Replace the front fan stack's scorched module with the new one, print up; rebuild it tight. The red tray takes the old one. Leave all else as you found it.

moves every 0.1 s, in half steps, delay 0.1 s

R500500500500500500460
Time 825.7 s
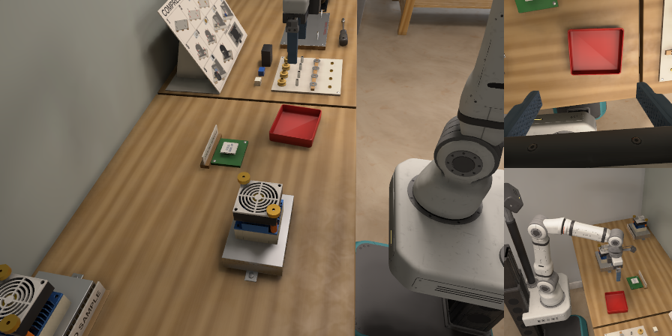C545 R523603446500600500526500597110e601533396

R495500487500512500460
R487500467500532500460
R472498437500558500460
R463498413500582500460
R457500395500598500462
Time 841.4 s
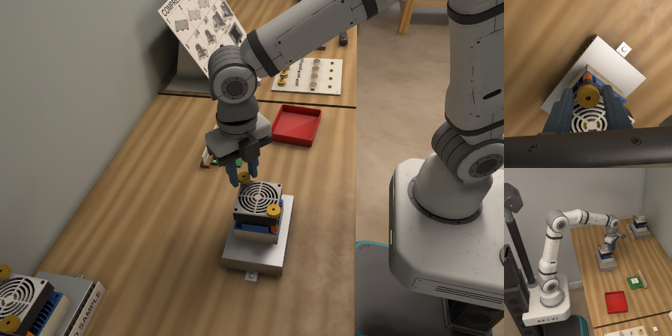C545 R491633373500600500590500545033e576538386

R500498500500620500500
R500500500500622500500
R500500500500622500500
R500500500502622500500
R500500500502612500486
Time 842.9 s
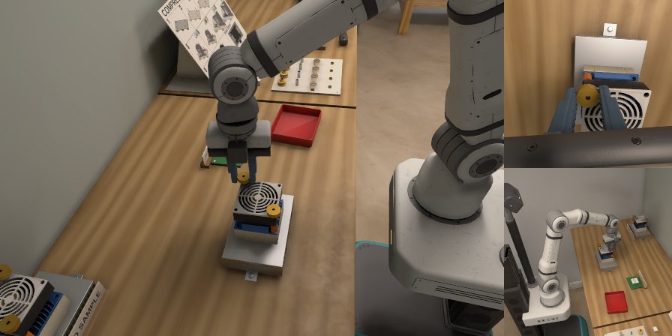C545 R491633373501600500599500516025e576538386

R500498502500378500500
R500498502500378500500
R500498502500378500500
R498498500500378500500
R498498500500378500500
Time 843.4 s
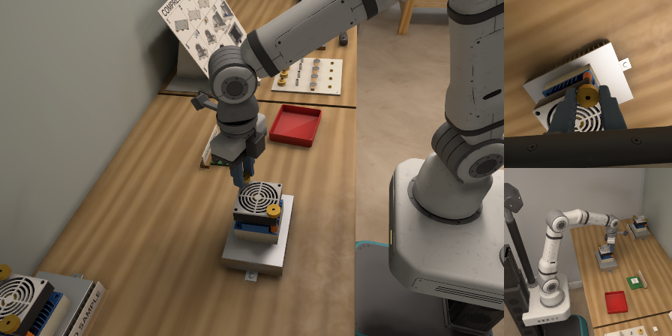C545 R492633373501600500545500589025e576538386

R498498500500378500500
R498498500500380500500
R498498500500380500500
R498498500498378500500
R498498500498378500500
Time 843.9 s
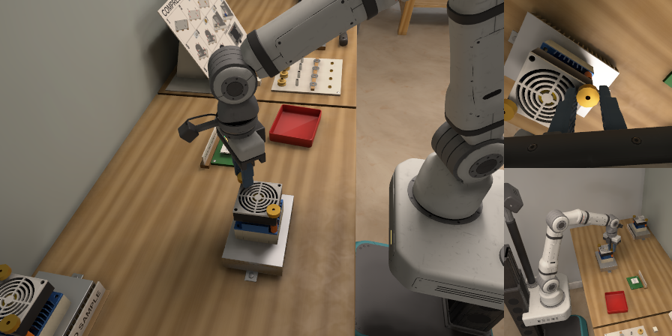C545 R492633373501600501437500578025e576538386

R498498500498378500500
R498498500500378500500
R498498500500378500500
R500498500500378500500
R500498500498378500500
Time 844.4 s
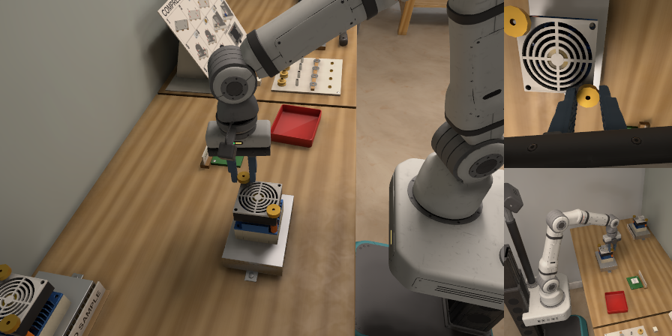C545 R491633373501600501401501484025e576538386

R500498500498378500500
R500498500498378500500
R500498500500386500500
R500498500500424500500
hold
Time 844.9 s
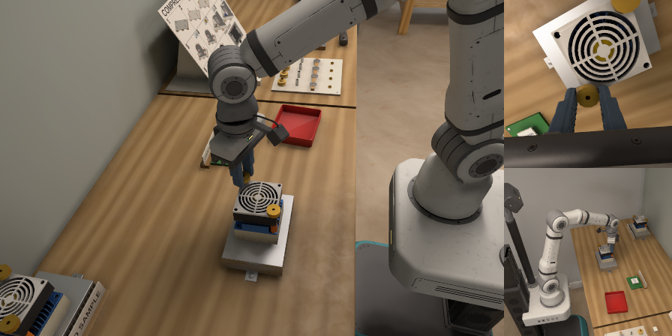C545 R491633373501600500461500408025e576538386

hold
hold
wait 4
R500498500500506500510
R500498500500518500508
R500498500500556500500
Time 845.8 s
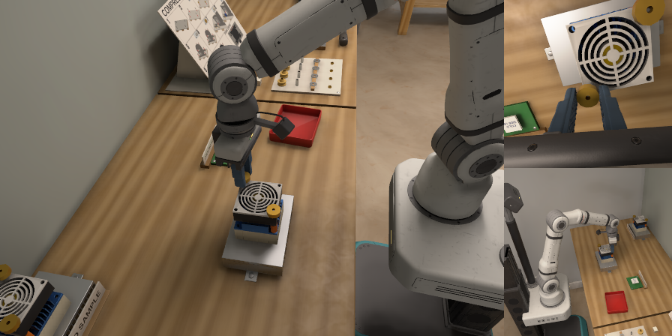C545 R491633373501600500464500407025e576538386

R502498500500594500500
R502498500500616500500
R500500500500620500500
R500500500500622500500
R500500500502622500500
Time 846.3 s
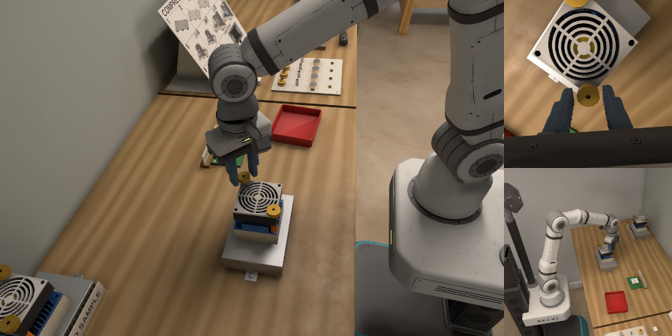C545 R491632373500600500406500465033e576538386

R500500500502622500500
R500500500500620500500
R500500500500622500500
R502500500500622500500
R500500498500622500500
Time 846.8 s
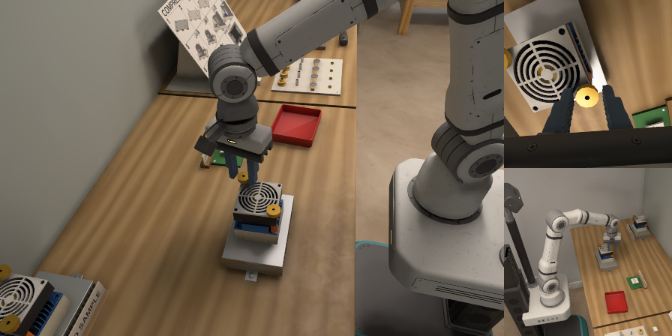C545 R491632373500600500423500564033e576538386

R500500500500622500500
R500498500500622500500
R500500500500622500500
R500500500500620500500
R500500500500620500500
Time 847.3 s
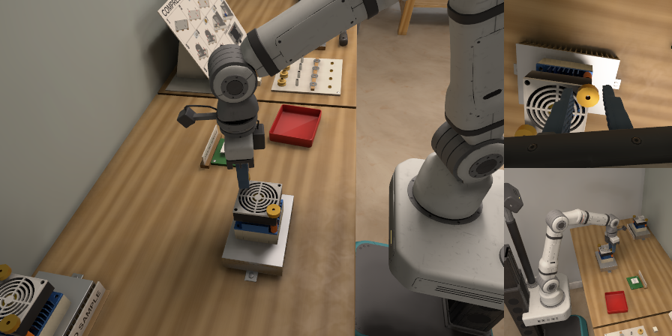C545 R491632373500600500517500599033e576538386

R500498500500622500500
R500498500500622500500
R500500500500622500500
R500500500500622500500
R500500500502622500500
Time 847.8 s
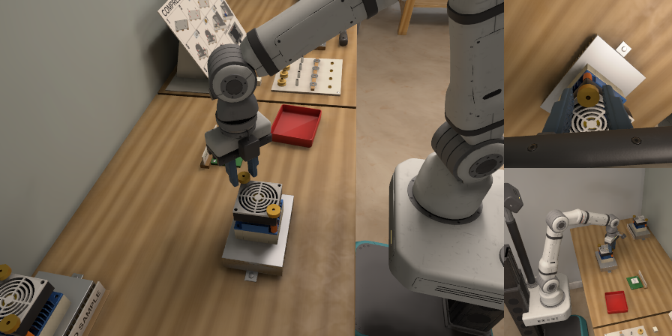C545 R491632373501600500594499535033e576538386

R500500500502622500500
R500500500500622500500
R502500500500622502500
R502500500500620500500
R500498500500612500486
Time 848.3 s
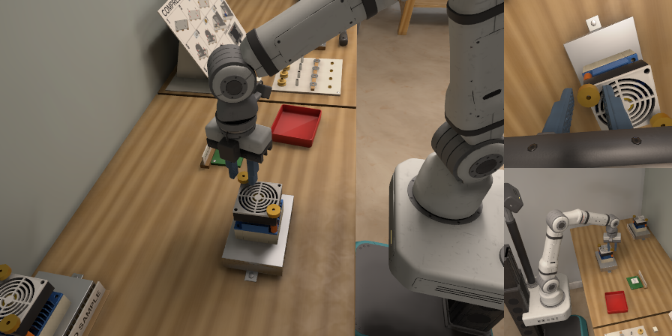C545 R491632373500600500577500436033e577538386

R498500500500570500500
R500500500500514500500
R502500498500450500500
R500498500500406500500
R500498500500384500500
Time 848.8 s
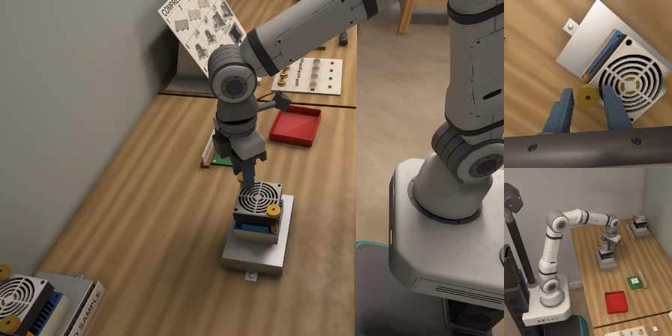C545 R491632373501600500564500423033e576538386

R500500500500380500500
R500500500500378500500
R500500500500378500500
R500500500500378500494
R500500500500378500500
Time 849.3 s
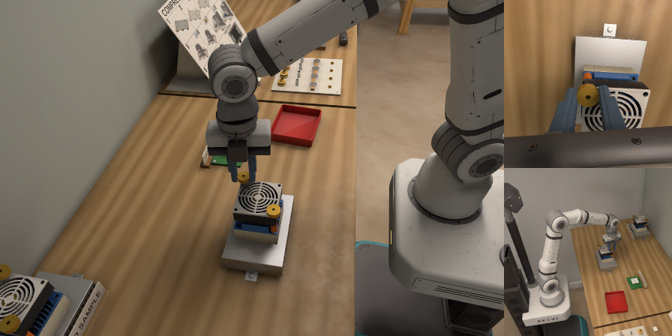C545 R491632373500600500600500506024e577538386

R500500500500378500500
R500500500500378500500
R500500500500378500500
R500500500500378498500
R500500500500378498500
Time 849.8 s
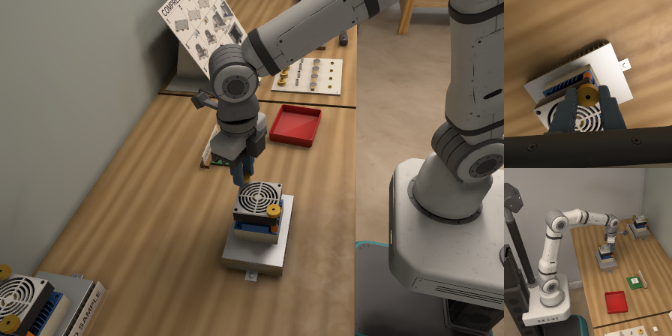C545 R491632373500600500545500589024e577538386

R500500500500378500500
R500500500500378500500
R500500500500380500500
R500500500500380500500
R500500500500378500500
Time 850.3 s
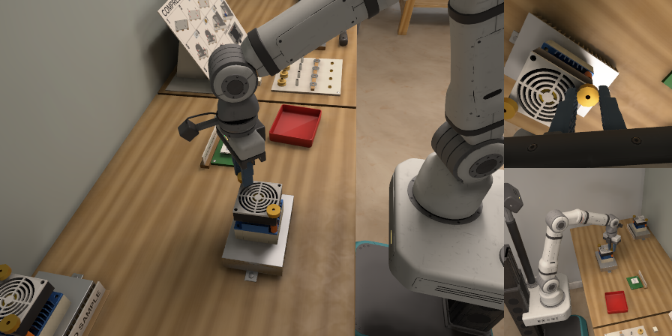C545 R491632373500600500437500578023e577538386

R500500500500378500500
R500500500500378500500
R500500500500378498500
R500500500500378498500
R500500500500378500500
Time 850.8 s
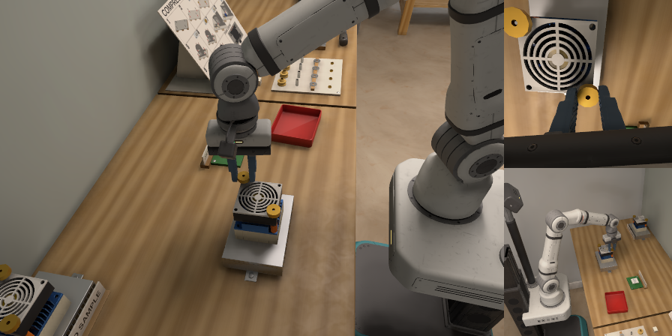C545 R491632373500600500401500484023e577538386

R500500500500378500500
R500500500500378500500
R500500500500386500500
R500500500500424500500
hold
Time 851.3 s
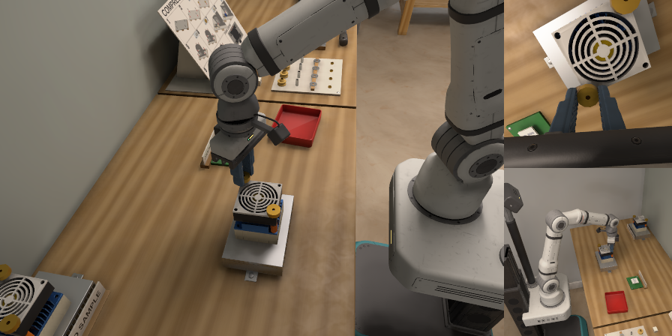C545 R491632373500600500461500408023e577538386

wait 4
R500502500
hold
hold
R500502500500506500510
R500502500500518500500
R500502500500552500500
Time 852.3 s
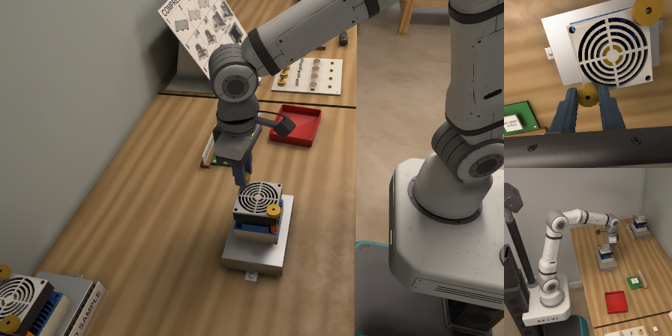C545 R491632373500600500464500407027e577538386

R500500500500586500500
R500500500500606500500
R500500500500612500500
R500500500500614500500
R500500500500612500500
